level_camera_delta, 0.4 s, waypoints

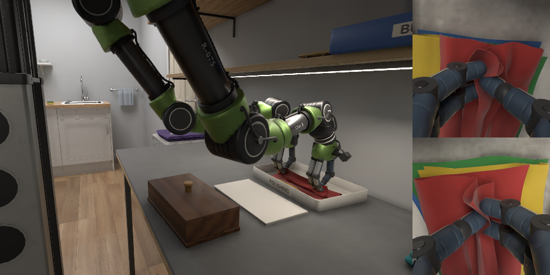R 361 307 760, -8 100 -4, -90 -9 -43, 0, tips 0 -4 144, 12 7 145, -12 6 147. L 290 305 915, -8 100 -4, 89 9 46, 0, tips 0 7 144, 12 -4 146, -12 -4 146. Base. Camera 1147, 0 20 98, 100 -1 0

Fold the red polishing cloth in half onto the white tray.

R502490500502500494500t500522487i500484492m500480490 L502490501503501495500t500479488i500517491m500517491 B500500500
